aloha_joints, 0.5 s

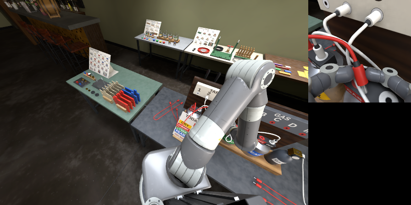R joints 47 42 -39 134 74 103 -97, 356 -398 1002, 90 -10 -42, -15 -98 -10, 15, tips 0 -20 157, 30 100 175, 0 18 159, -30 107 171. Torso joints 805. Base. Camera 15 141 1669, 62 -12 -77, -19 -98 0
[0.813, 0.725, -0.681, 2.330, 1.289, 1.800, -1.690, 0.10, 0.000, -0.020, 0.157, 0.030, 0.100, 0.175, 0.000, 0.018, 0.159, -0.030, 0.107, 0.171, 0.805, 0.000, 0.000, 0.000]

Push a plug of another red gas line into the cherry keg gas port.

[0.804, 0.701, -0.695, 2.336, 1.280, 1.789, -1.670, 0.00, 0.000, -0.015, 0.155, 0.030, 0.100, 0.175, 0.000, 0.009, 0.155, -0.030, 0.108, 0.170, 0.805, 0.000, 0.000, 0.000]
